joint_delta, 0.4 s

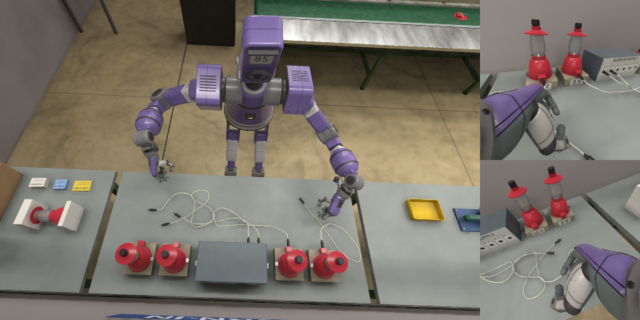R joints -11 52 39 119 77 -80 56, 341 -369 172, -2 70 -72, 74 -47 -48, 11, tips 17 28 106, 17 66 108, 6 43 74, -10 40 66. L joints 24 41 12 85 77 -73 -5, 455 353 77, -10 -56 -82, -99 6 8, 11, tips 17 -28 106, 17 -66 108, 6 -43 74, -10 -41 66. Torso joints 478. Base. Camera 833 -55 1254, -48 1 -88, -3 100 3

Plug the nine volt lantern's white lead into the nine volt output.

R500500500500500500500501t500500500i500500500m500500500r500500500 L528507473426585422300499t500500500i500500500m500500500r500500500
